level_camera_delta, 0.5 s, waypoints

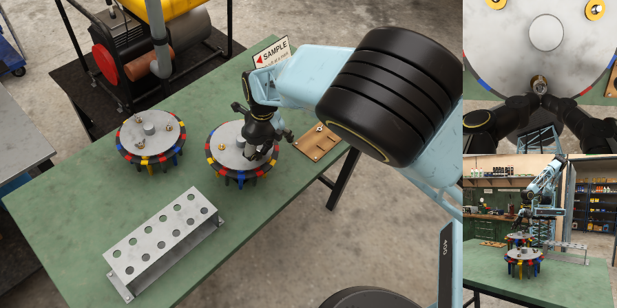R 85 851 634, 5 100 6, 70 -8 71, 0, tips 0 -12 176, 30 97 176, 0 10 178, -30 96 176. Base. Camera 1036, 0 80 59, 100 0 0

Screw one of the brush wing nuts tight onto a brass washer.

R494500497500537500500t500509496i500500500m500485493r500500500 B500500500
